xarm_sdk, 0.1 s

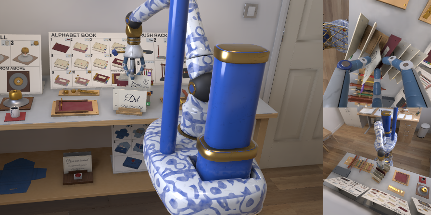R 511 173 957, 1 -2 -100, 96 -29 2, 29, tips 0 -24 146, 19 11 147, -18 11 146. Base. Camera -970 426 1476, 88 -24 -41, -23 -97 6
arm.set_servo_cartesian([510.6, 172.7, 956.9, 179.0, 0.9, 73.3])
arm.set_gripper_position(173)
arm.move_thumb(0.0, -23.9, 146.2)
arm.move_index(18.8, 11.4, 146.5)
arm.move_middle(-18.5, 11.0, 146.3)
base.move(0.0, 0.0, 0.0)

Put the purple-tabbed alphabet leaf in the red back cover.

arm.set_servo_cartesian([508.2, 164.6, 957.1, 179.4, -7.7, 73.5])
arm.set_gripper_position(179)
arm.move_thumb(0.0, -22.8, 146.1)
arm.move_index(20.1, 12.0, 146.8)
arm.move_middle(-19.7, 11.4, 146.4)
